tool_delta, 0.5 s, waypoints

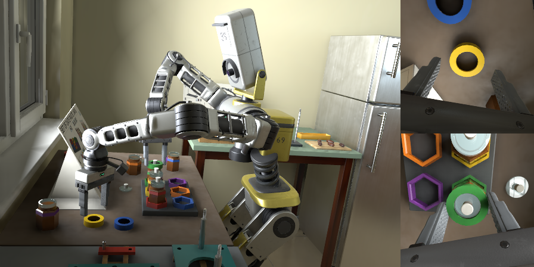R -123 434 1312, 9 98 -19, -91 0 -41, 56. L -263 489 1012, 0 100 0, -46 0 -89, 74. Base. Camera 544, 2 23 97, 99 -10 0

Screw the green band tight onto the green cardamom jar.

R500500501500500500511 L500500500 B500500500
